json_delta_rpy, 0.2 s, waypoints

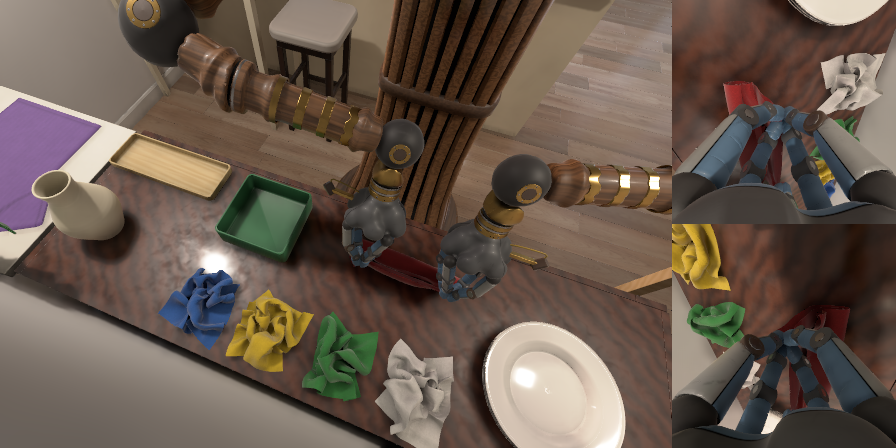R 543 -30 77, 39 -1 -92, -58 77 -26, 3, tips 0 -10 182, 12 -2 178, 1 13 179, -7 2 182. L 546 171 81, 39 0 -92, 66 70 28, 3, tips 0 10 182, 12 2 179, 0 -13 179, -8 -1 183. Base. Camera 817 0 745, -44 -15 -88, -36 93 2

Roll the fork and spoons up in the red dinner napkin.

{"right": {"position": {"x": -2.1, "y": -0.7, "z": 0.4}, "rotation": {"roll": 0.1, "pitch": -0.7, "yaw": -0.5}, "grip": 0.00, "thumb": {"thumb_x": 0.0, "thumb_y": 18.1, "thumb_z": -10.9}, "index": {"index_x": -14.9, "index_y": 1.3, "index_z": -9.3}, "middle": {"middle_x": -1.0, "middle_y": -18.1, "middle_z": -11.0}, "ring": {"ring_x": 24.6, "ring_y": -1.3, "ring_z": -13.6}}, "left": {"position": {"x": -1.6, "y": 0.1, "z": 1.5}, "rotation": {"roll": 0.1, "pitch": -0.7, "yaw": 0.0}, "grip": 0.00, "thumb": {"thumb_x": 0.0, "thumb_y": -18.7, "thumb_z": -11.2}, "index": {"index_x": -19.3, "index_y": -1.6, "index_z": -11.6}, "middle": {"middle_x": 0.6, "middle_y": 19.6, "middle_z": -11.8}, "ring": {"ring_x": 25.6, "ring_y": 1.7, "ring_z": -14.2}}, "base": {"forward": 0.0, "left": 0.1, "turn_left": 0.0}}
